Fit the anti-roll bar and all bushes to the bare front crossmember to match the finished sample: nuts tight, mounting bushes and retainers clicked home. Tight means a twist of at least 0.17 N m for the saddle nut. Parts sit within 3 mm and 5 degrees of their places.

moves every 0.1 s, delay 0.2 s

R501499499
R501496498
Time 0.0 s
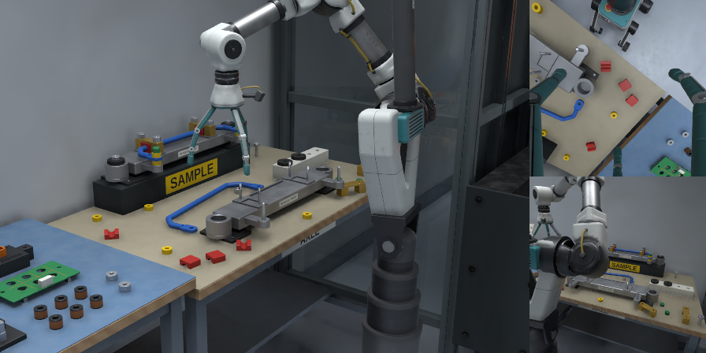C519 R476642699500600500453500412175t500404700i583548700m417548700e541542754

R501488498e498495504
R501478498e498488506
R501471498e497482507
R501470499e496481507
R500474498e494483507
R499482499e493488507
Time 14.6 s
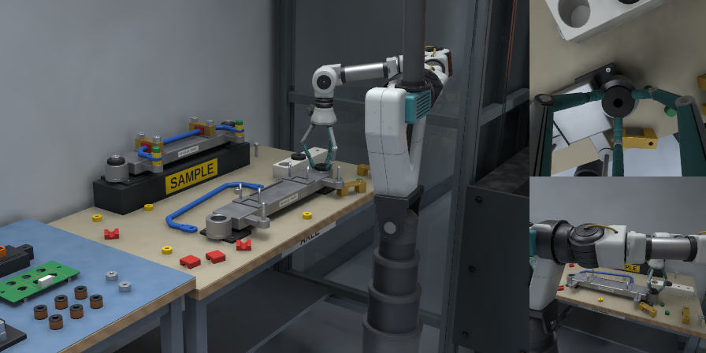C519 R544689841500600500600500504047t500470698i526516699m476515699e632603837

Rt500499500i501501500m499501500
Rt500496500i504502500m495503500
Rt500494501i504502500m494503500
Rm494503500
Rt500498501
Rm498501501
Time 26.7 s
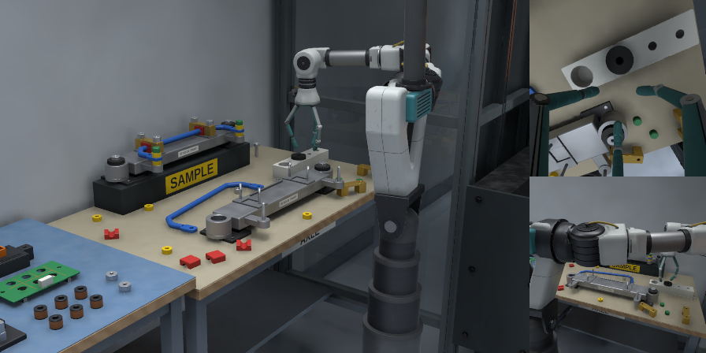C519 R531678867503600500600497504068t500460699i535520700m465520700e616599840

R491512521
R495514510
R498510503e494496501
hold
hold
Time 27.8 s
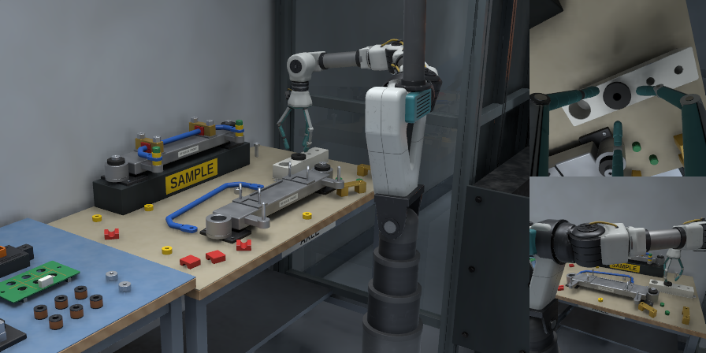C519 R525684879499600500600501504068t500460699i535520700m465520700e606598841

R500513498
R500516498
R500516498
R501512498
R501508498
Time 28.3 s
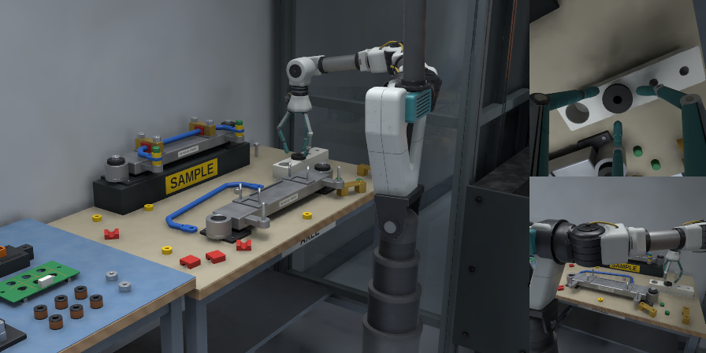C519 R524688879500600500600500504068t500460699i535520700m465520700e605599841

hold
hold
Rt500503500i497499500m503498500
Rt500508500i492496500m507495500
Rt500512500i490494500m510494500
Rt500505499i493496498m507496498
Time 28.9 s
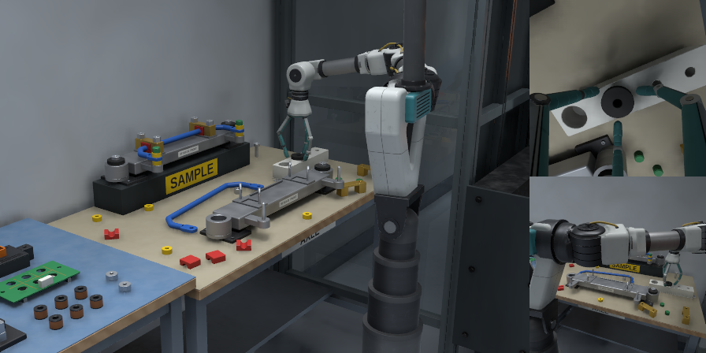C519 R524692879500600500600500504067t500460699i535520700m465520700e605600841

Rt500500501i499499500m502499500
Rt500504499i494496498m506497498
Rt500513497i484491496m515491496
Rt500520494i475486492m524486492
Rt500520495i474485492m525486492
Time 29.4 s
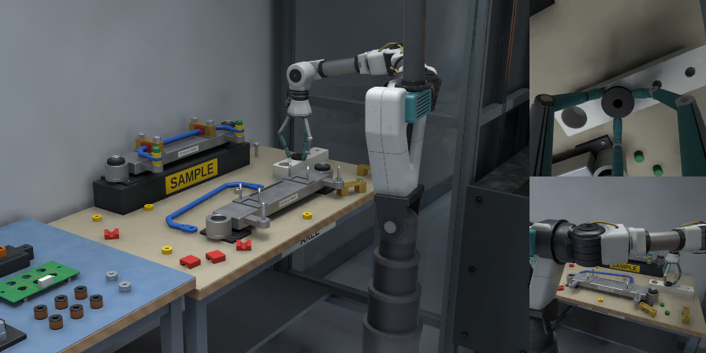C519 R524692879500600500600500504050t500468700i527516699m473515699e605600841

Ri475484492m525486492
Rt500518496
Ri476483492
hold
hold
R500491498
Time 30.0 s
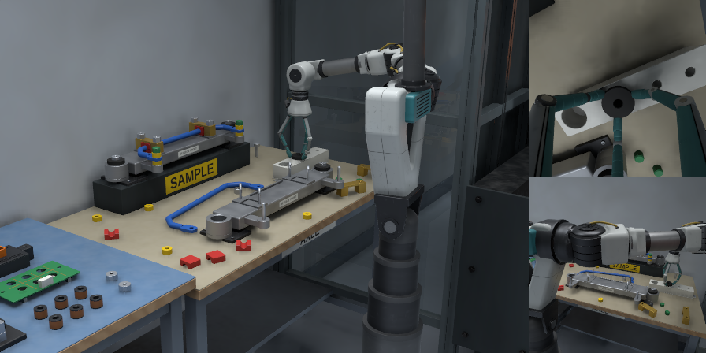C519 R524692879500600500600500504046t500470699i526516699m475514699e605600841

R500483498
R500471497
R499463495
R497458489500499499500
R493455481
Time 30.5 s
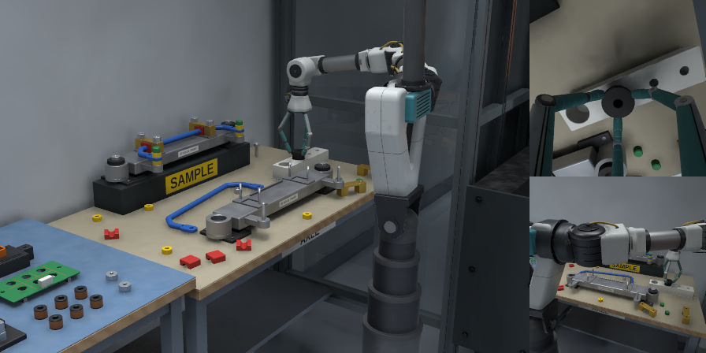C519 R524686879499600500600501504046t500470699i526515699m475514699e605599841

R490453472e498483498
R487452465
R483459457
R480470450
R477483443
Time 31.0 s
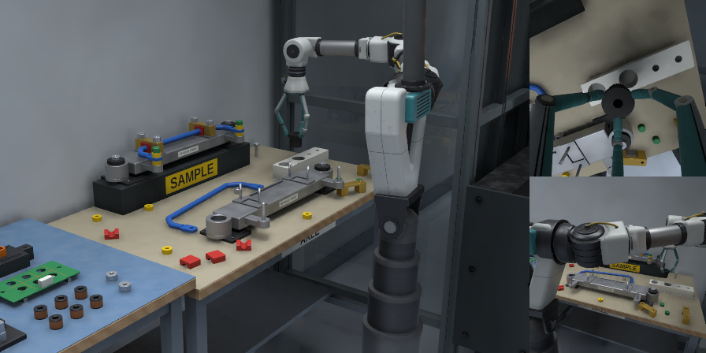C519 R521668870500600500600500505046t500470699i526515699m475514699e606593841

R476492438
R475496434
R474498433e479491498
R473498433
R473498433
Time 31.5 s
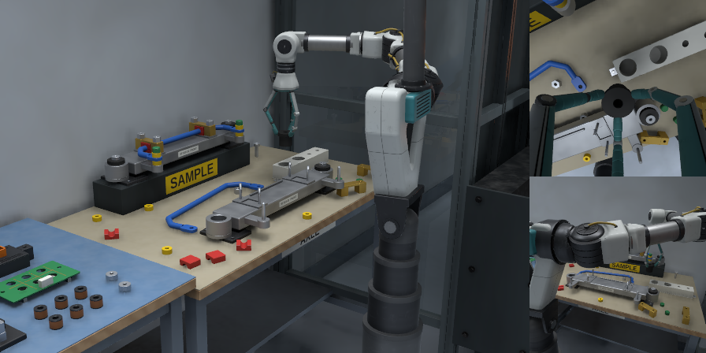C519 R512662846500600501600500505046t500470699i526515699m475514699e601589840

R473498433
R474499433
R474499433
R474498433i475484491m525487492e461491491
R474499433e458489488
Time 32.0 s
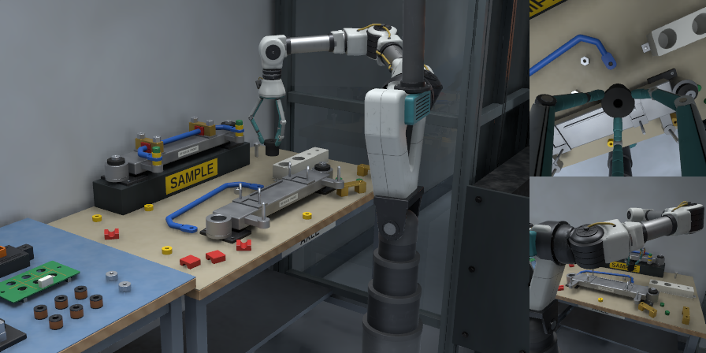C519 R501662818501600501600499505046t500470699i526515699m475514699e588585838

R474499433
R473499433
R474499433
R474498433
R474499432e452494474
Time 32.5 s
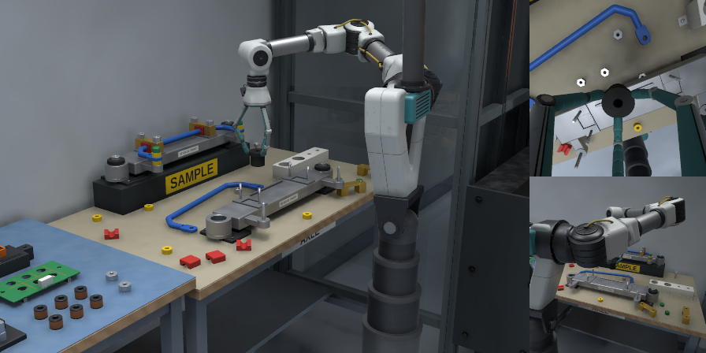C519 R490662790501600500600499505046t500470699i526515699m476515699e569581832

R474498433e452492470
R474499433
R474502434
R474508434
R475516437
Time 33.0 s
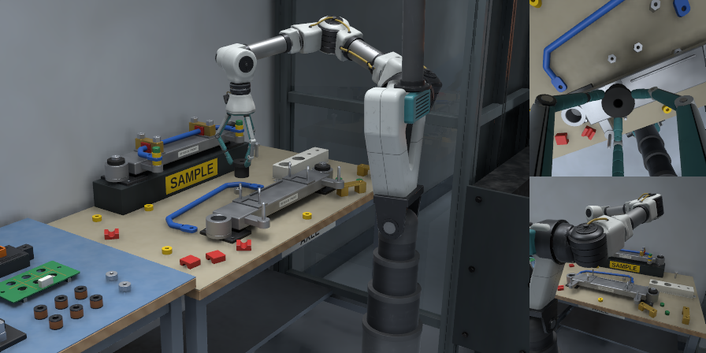C519 R479662762501600500600499505046t500470699i526515699m476515699e548577820

R476524439
R478530444
R481532449
R486527461
R491519472
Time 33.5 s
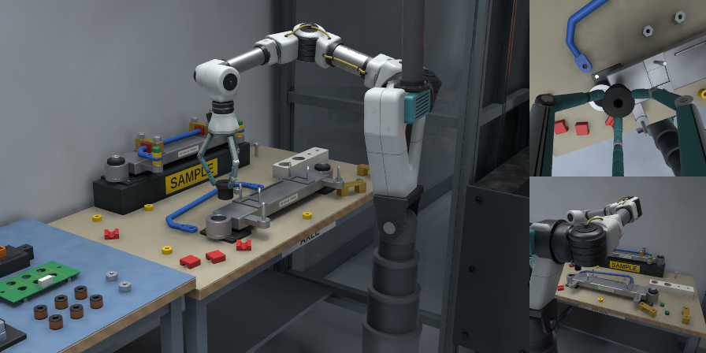C519 R469671737501600500600499505046t500470699i526515699m476515699e529581803

R495509485
hold
R500500498
hold
hold
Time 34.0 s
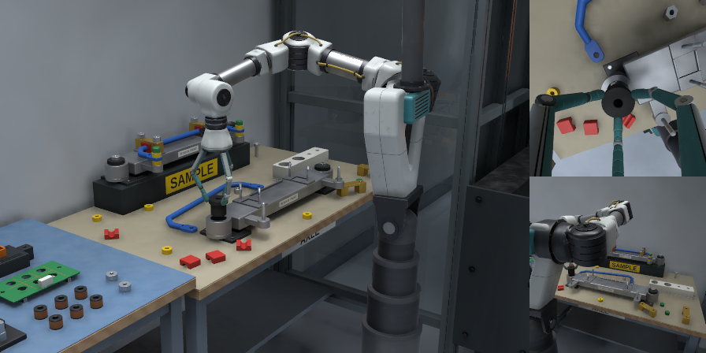C519 R466678728501600500600499505046t500470699i526515699m476515699e522585794

hold
hold
R500500499
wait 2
R500503499e499500498
R500507498
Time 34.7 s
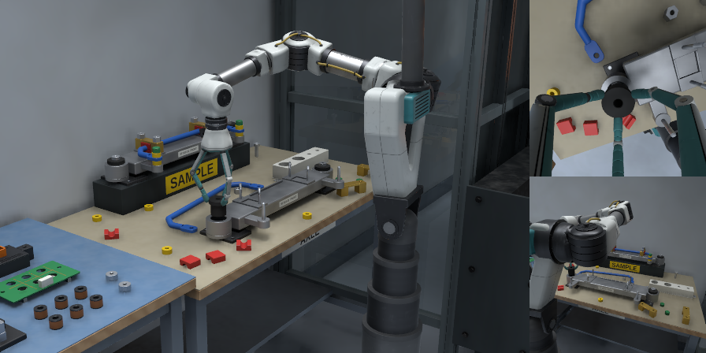C519 R466678728500600500600500505046t500470699i526515699m476515699e522586794

R500511499
R500512499
R500516499
R500519499
R501519498
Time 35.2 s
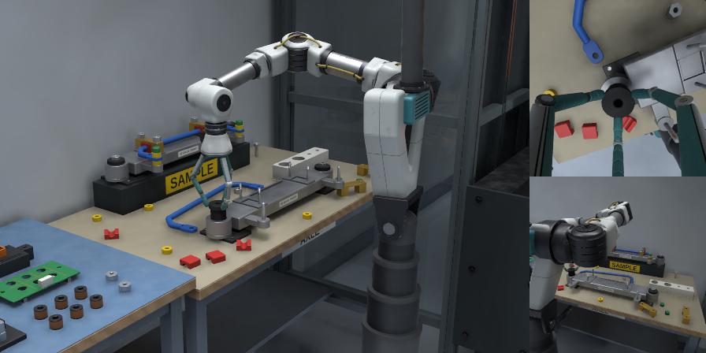C519 R466682728501600500600499505046t500470699i526515699m476515699e521587794

R501516499
R501509499
Rt501517496i474485491m524486492
hold
hold
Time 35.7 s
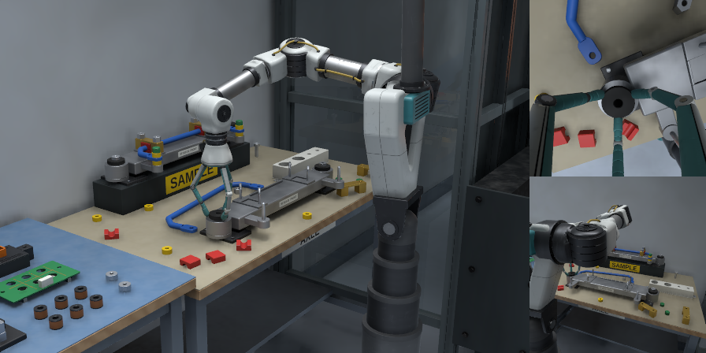C519 R466689728501600500600499505046t500470699i526515699m475515699e520591793

Rt501522494i469481488m529484489
Rt500533489i456474479m543476480
Rt500534489i454473478m544475479
hold
R500501498i455472478
R500504498
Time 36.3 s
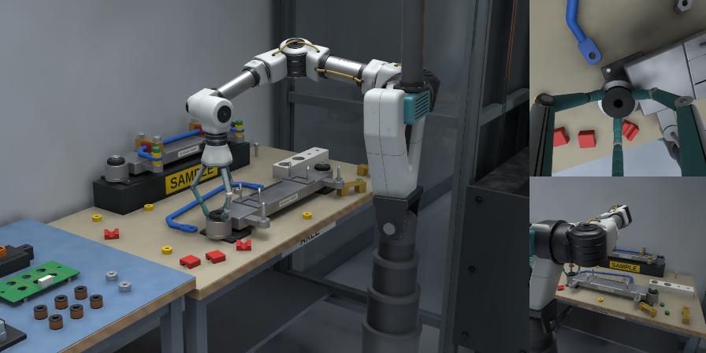C519 R466689728500600500600500505045t500471698i525516699m475514699e520591793

R500507499t500532490i456472479m544477480
R501509499
R501511499
R501513499
R500513499t500535488m544474480
Rt500536487i454472478m544474479
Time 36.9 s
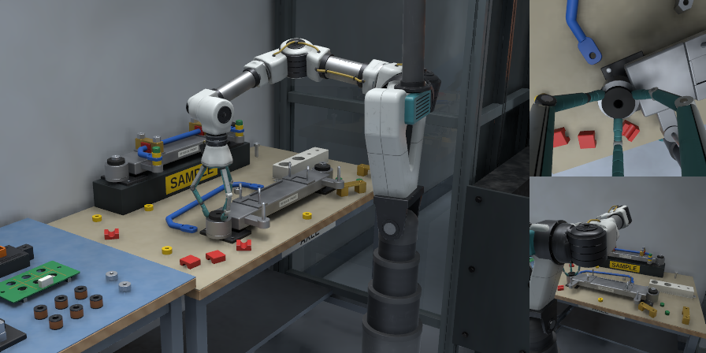C519 R466690728500600500600500504045t500471698i525516698m476514698e520591793

Rt500537487i453471478m545473478
R501511499i452471477m546472477
R501507499500500500500t500537487i452470477
R501502499
R501498499
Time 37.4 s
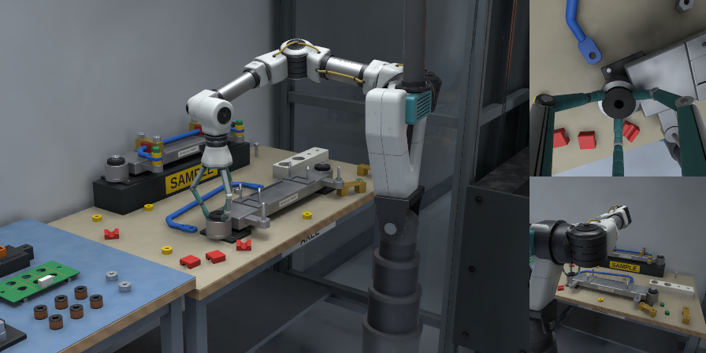C519 R466690728500600500600500504045t500472697i525517698m476515698e520592793

R501494499
R501494499
hold
hold
R501497499
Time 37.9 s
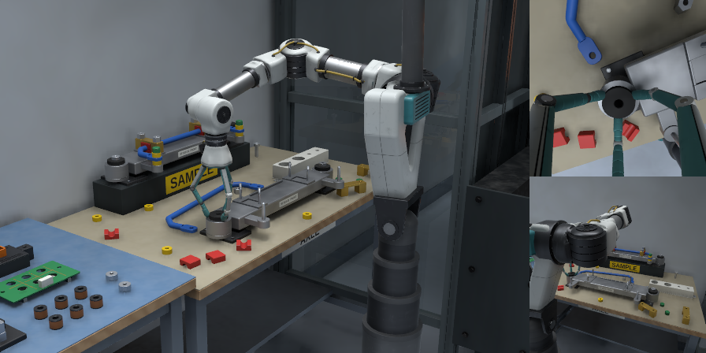C519 R466689728501600500600499505045t500472698i525517699m476515698e520591793

R501500499t500529491i463477485m537479485
Rt500510498i487492497m513492497
Rt500499500i501500500m499500500
Rt500499500i501501500m499500500
Rt500499500i501501500m499501500
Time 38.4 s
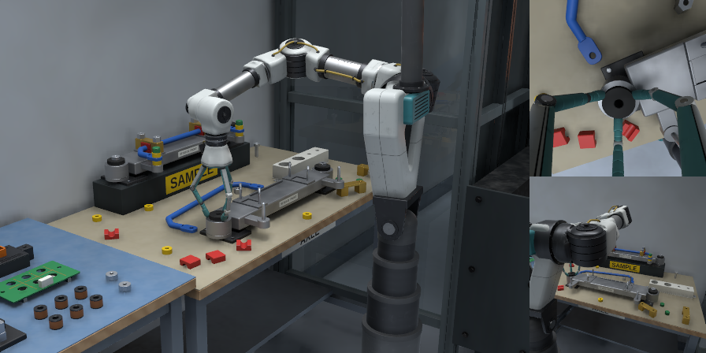C519 R466689728500600500600500505046t500471698i525517699m475515699e520591794

Rt500499500i501501500m499501500
Rt500495500i504502500m495503500
Rt500493500i505501500m494503500
Rt500494501
Rt500498501
hold
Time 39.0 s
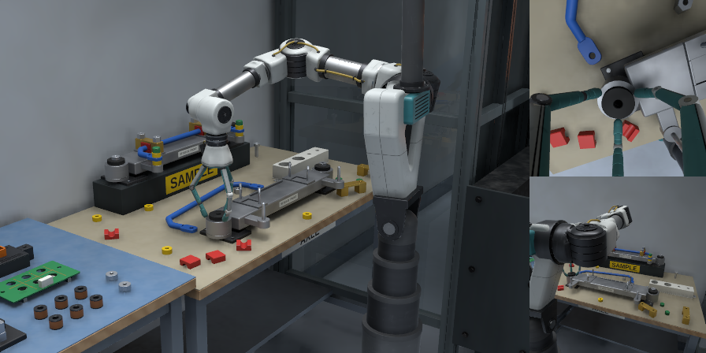C519 R466690728500600500600500504061t500463698i531519699m468519699e520591794

hold
R500492498
R500485498
R501477498500499500500
R503476497500496500500t500502500i499499500m502499500
R505482494500488500500t500505499i495496499m506497499
R509490490500479500500t500516497i480488496m520488496
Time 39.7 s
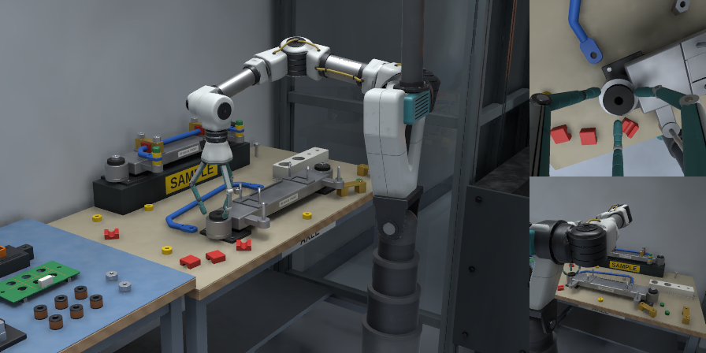C519 R466686728500600500600500505062t500462699i532519699m467519699e521589794

R514497484500466500500t500502500i498499500m502498500
R519499480501455500500t500496502i505503502m495503502e498502497
R522499476501447500500t500491502e496501494
R524499474501444500500i505503501m495503501e496502494
R524499474500443500500e496504495
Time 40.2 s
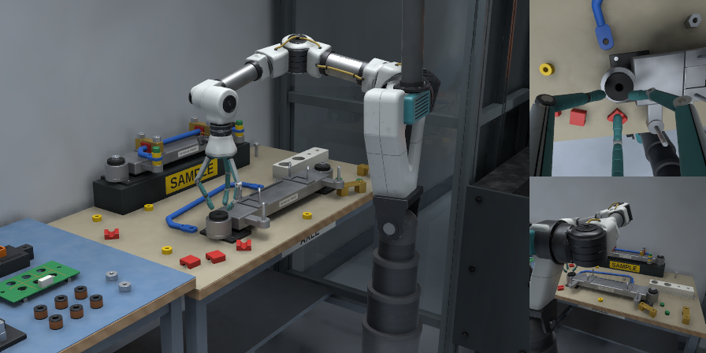C519 R470682724500600500592500538048t500468699i526515699m474515698e521588794

R524501475500444500500e496505495
R522503477500447500500
R520508478500451500500
R516522482500461500500
R512534487500471500500
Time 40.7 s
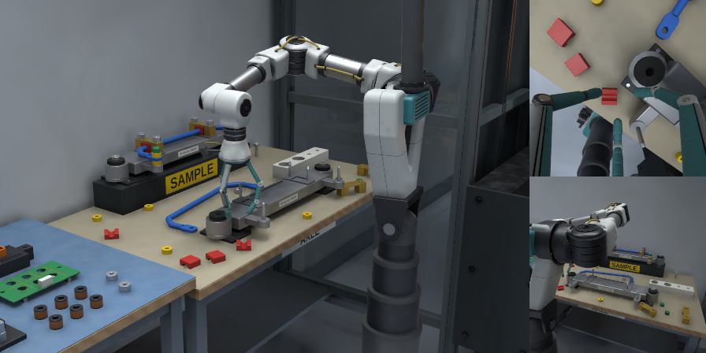C519 R480682714499600500536500593058t500465699i531518700m470518700e519588791

R507536492500483500500
R504529496
R501517497500497500500
hold
hold
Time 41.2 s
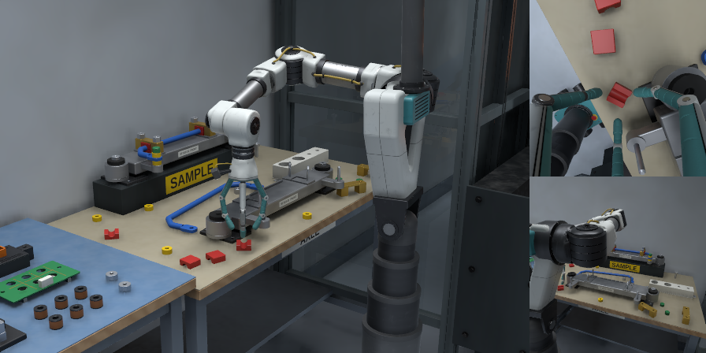C519 R484693709499600500496500600058t500465699i531518700m470518700e517596788

hold
hold
R501504500
R501509500
R501514501
R500516500
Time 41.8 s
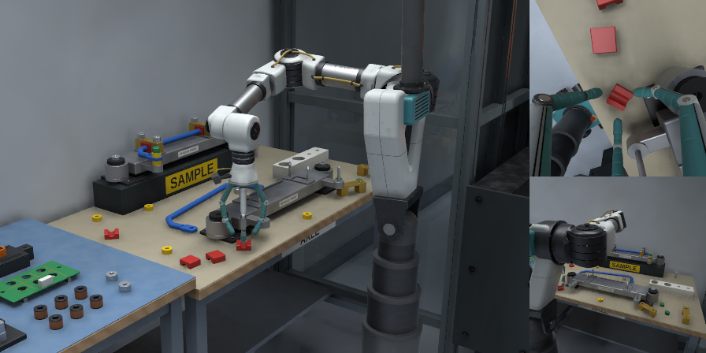C519 R485696709500600500495500600058t500465699i531518700m470518700e516597788

R500516500
R501514499
R501509499
R501504499500500500500
R500500499
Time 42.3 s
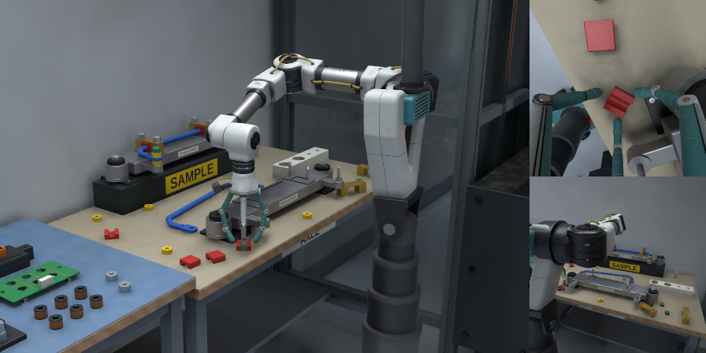C519 R485703710500600500495500600058t500465699i531518700m470518700e516601788

Rt500502500i497498500m502499500
Rt500505500i495497500m504497500
hold
Rt500505500i495497500m504497500
Rt500501500
Rt500507499i491495498m509495498
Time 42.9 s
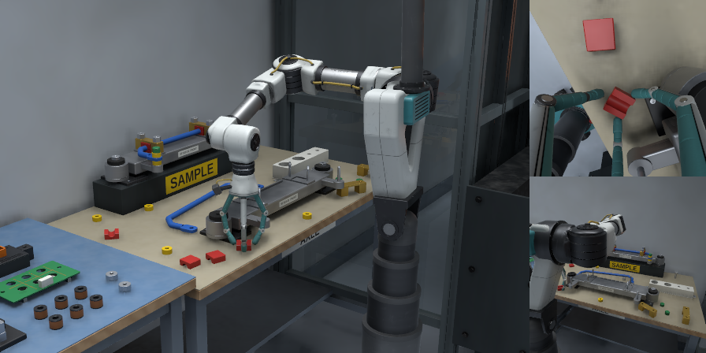C519 R485703710500600500495500600049t500469699i527515700m473515700e516602788

Rt500512497i484491495m517491495
Rt500516496i479489493m522489493
Rt500496501i499503500m502502500
Rt500492503m501504501
Rt500491503i499505501m502505501
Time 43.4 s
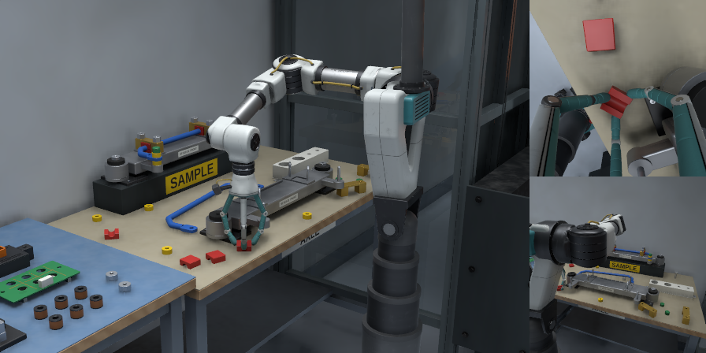C519 R485703710500600500495500600035t500480697i524510699m476510699e516602788

Rt500496501i498503500
Rt500500499m503502500
Ri497501500m503501500
hold
Rt500501500i496499499m504499499
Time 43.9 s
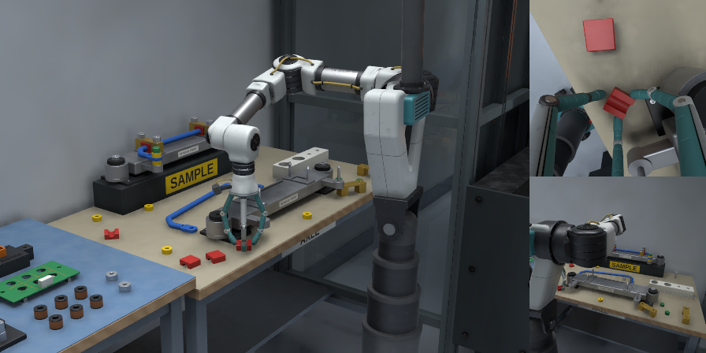C519 R485703710500600500495500600045t500472700i525515700m475515700e516602788

R500496499
R500489499i495498499
R500475498m505498499
R501459499i495498499e504477503
R501446499i495498499e506468504
R501436498i494498499
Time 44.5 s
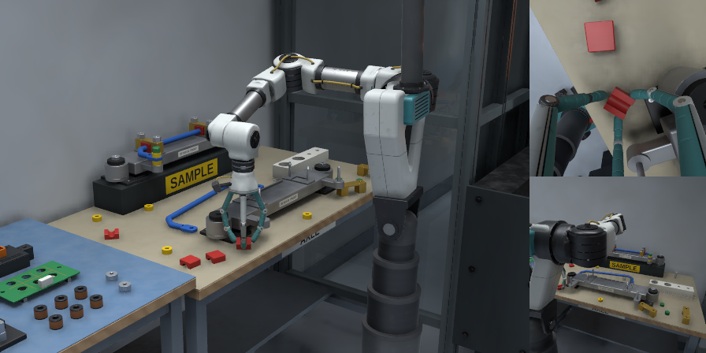C519 R485700710500600500495500600044t500473699i525515700m475515700e516600788

R502435500i494498499m506498499
R502438503500501499500
R506449511500502499500i494498499
R510461522500505500500m506498498
R515475536500507500500i493498498
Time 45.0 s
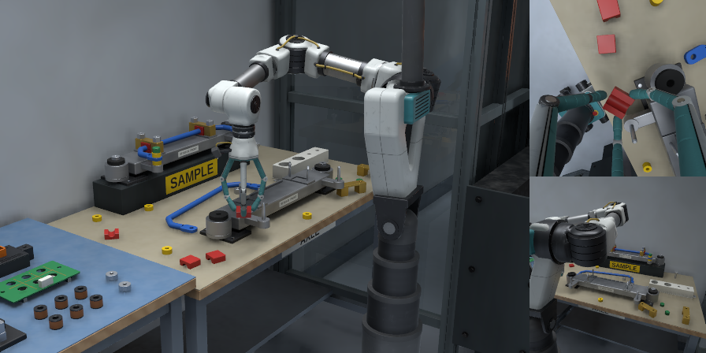C519 R485676710499600500496500600043t500473699i525514700m475514700e519586790

R520486547500509500500m507498498
R523495555500510499500e539496546
R525499559501511499500i493499499m507499499
R526499561501512499500m508499499
R526499562501512500500i492500499
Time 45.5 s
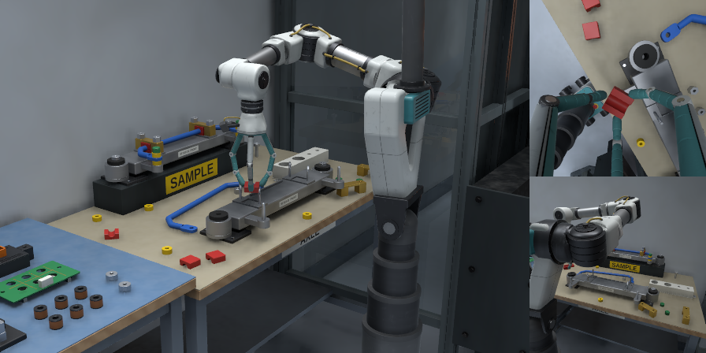C519 R491665725499600500505501600042t500473699i524513699m475513699e531581805

R526499563500512500500
R527499563500512500500m508500498
R527499562501512499500e562506537
R526499562501512499500i491499498e563506532
R526499562501512499500m509499498e563508527
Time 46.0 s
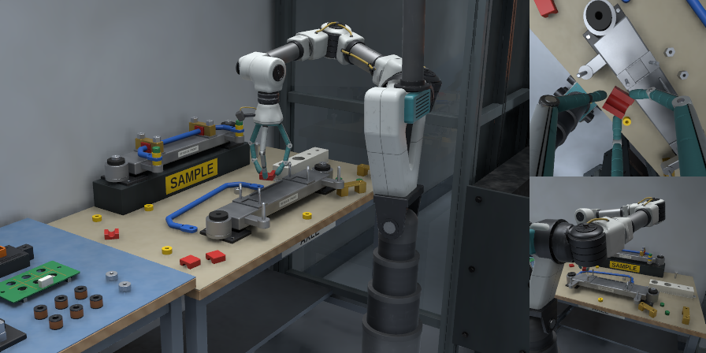C519 R501666752499600499523501597042t500473699i524514700m476513700e553582824

R526499562501512499500e564510524
R527499562501512500500e566511520
R527499562501512500500
R526499561500512500500i490499498
R525500559500511499500m510499498
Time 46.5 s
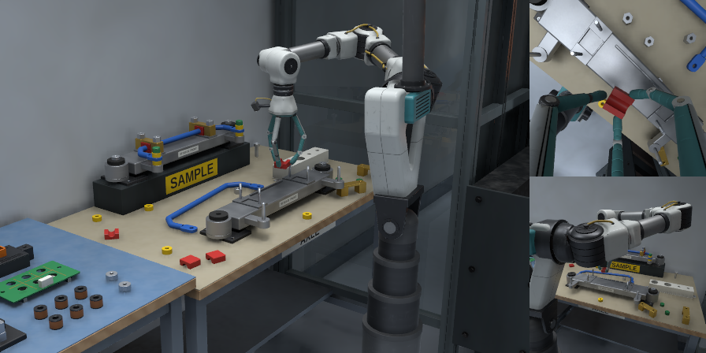C519 R511666779500600500539500592042t500473699i524514700m476514700e579585836

R523506554501510499500
R521516548501509499500
R516529536501507500500e531516501
R510541523501505500500i490498497e519514501
R505543511
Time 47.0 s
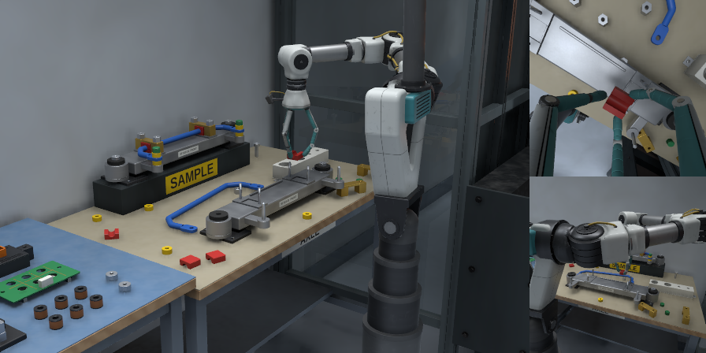C519 R521668804500600499553501585042t500473699i524514700m476514700e602592840

R501536503i489498497m511499498
R500523500
R500511499
Ri489498498m511498498
Rm512498498
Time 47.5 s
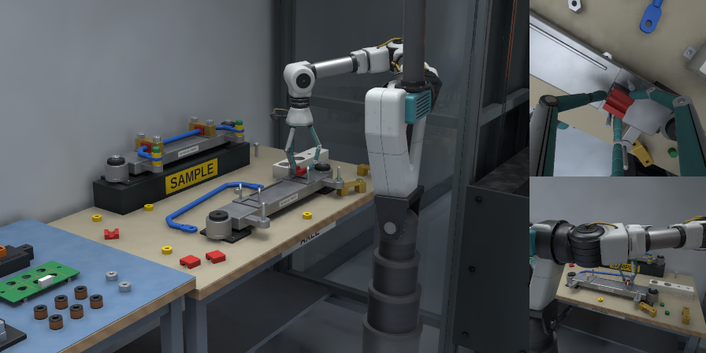C519 R523683811500600500557500582042t500473699i524514699m476514700e606597841

hold
hold
R500503498500501500500
R500507498m512498497
R500509498i488498498
R500508499
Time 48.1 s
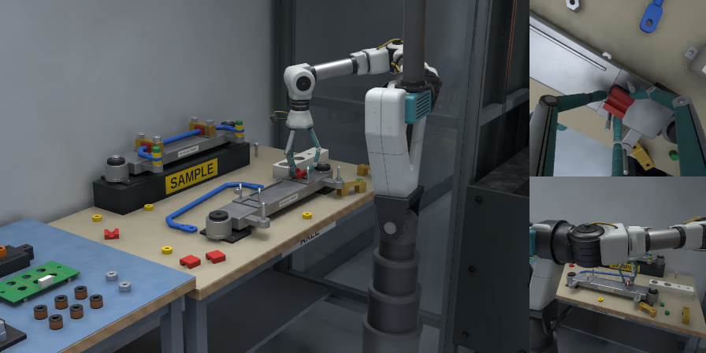C519 R523685811500600500557500582042t500473699i524514699m476514700e606597841

R501505499m512498497
R501503500t500497500i490499497m509500497
Rt500491501i496502498m504503498
Rt500489500i500505498m499505498
R501499499i501505499m498506499
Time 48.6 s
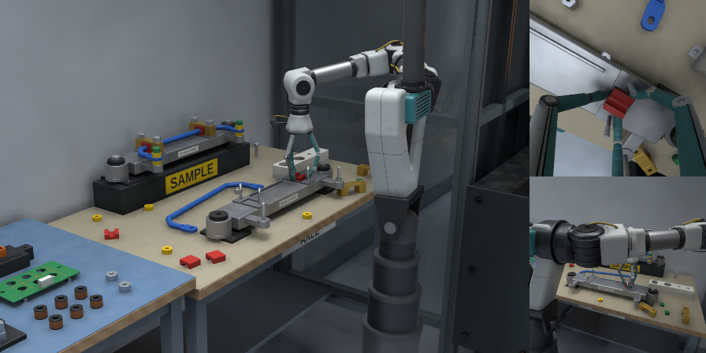C519 R523688811500600500558500582042t500473699i525514700m476514699e605598841

Ri503505499m497505499
Rt500499500i504503500m496503500
Ri505502500m494500501
Ri505500501
Ri504499501m496499501
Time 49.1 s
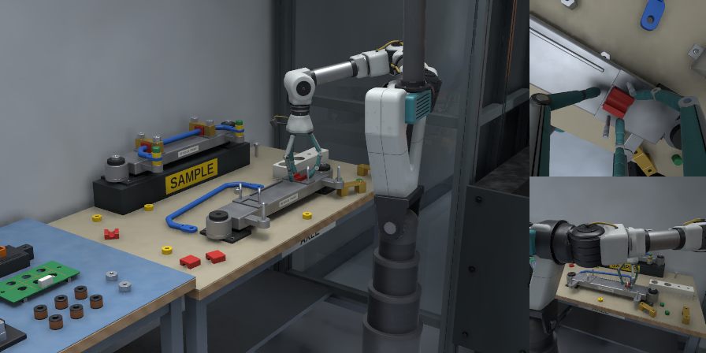C519 R523688811500600500558500582058t500462699i528520698m472520698e605598841

hold
hold
R500491499
R500483499t500503500i498499500m502499500
R500467499t500508500i493496500m507496500
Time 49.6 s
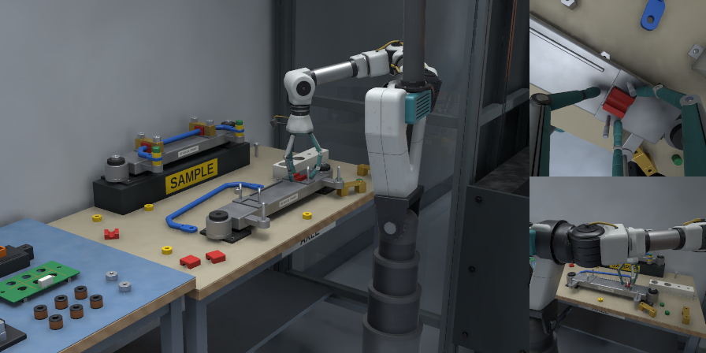C519 R523688811500600500558500582064t500462699i533519699m467519699e605598841

R501456497t500511500i490494500m510494500
R501451492t500503500i496497500m504497500
R502456484t500509498i489494498m511494498e500486498
R503469472500501499500t500502500i498499500m502499500
R505481459t500505499i494497499m506497499
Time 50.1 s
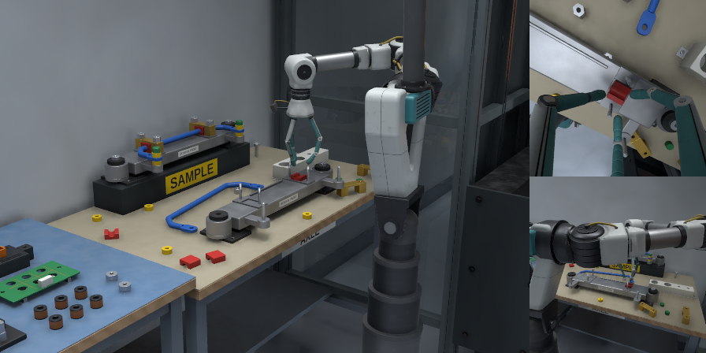C519 R524674810499600500558500582046t500470699i525515699m475515699e607596841

R506492446500502499500t500498501i503501501m497501501
R507496437t500499501i502501501m498501501
R508498432500502500500e470490498
R507500432e466487497
R507508437499502500500
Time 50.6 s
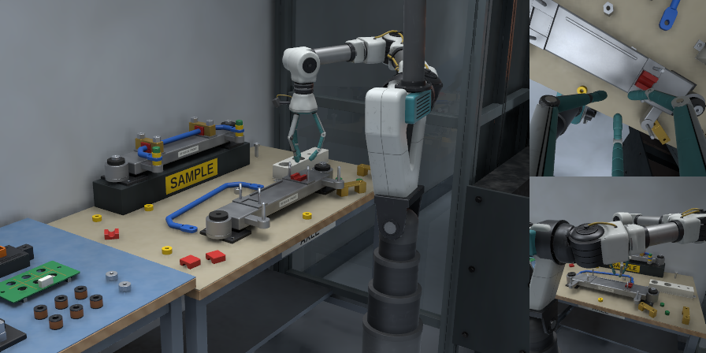C519 R526668791500600500559499581039t500473699i522513699m478513699e600591840

R507519445
R505533460
R504545475
R502554487
R502557495e490526501
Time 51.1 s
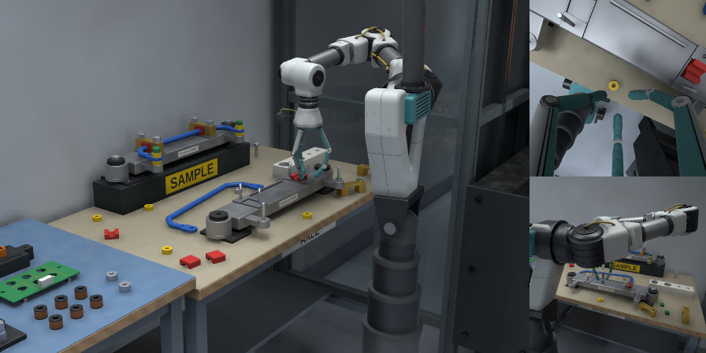C519 R529675769500600500561499579040t500473700i523513699m477513699e583587838

R501548498
R501534499
R501518498
hold
hold
